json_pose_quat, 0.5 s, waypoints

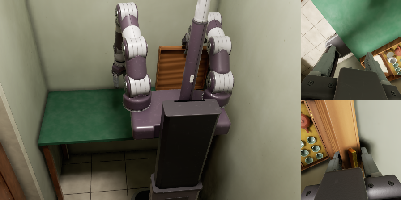R 657 -190 402, 51 0 -86, 86 0 51, 46. L 378 248 364, 1 0 -100, 71 -70 0, 70. Base. Camera -895 297 1350, 74 -13 -66, -12 -99 6
{"right": {"position": [0.657, -0.190, 0.402], "rotation": [0.186, 0.682, 0.682, 0.188], "gripper": 0.046}, "left": {"position": [0.378, 0.248, 0.364], "rotation": [0.001, 0.923, 0.385, 0.005], "gripper": 0.070}, "base": [0.000, 0.000, 0.000]}

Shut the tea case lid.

{"right": {"position": [0.643, -0.190, 0.403], "rotation": [0.181, 0.686, 0.680, 0.182]}}
